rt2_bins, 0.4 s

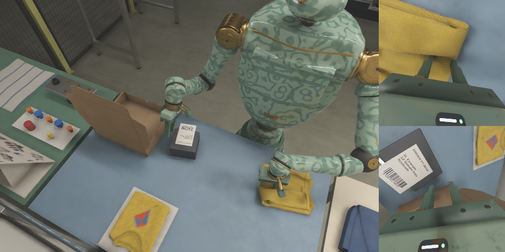R 371 -370 147, 40 0 -92, 92 -1 40, 34. L 368 93 24, 1 1 -100, 25 -97 -1, 43. Base. Camera 854 -15 1060, -49 -26 -83, -43 90 -3

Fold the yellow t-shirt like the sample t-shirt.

0 128 128 128 128 128 128 176 128 128 125 128 128 128 155 128 128 128
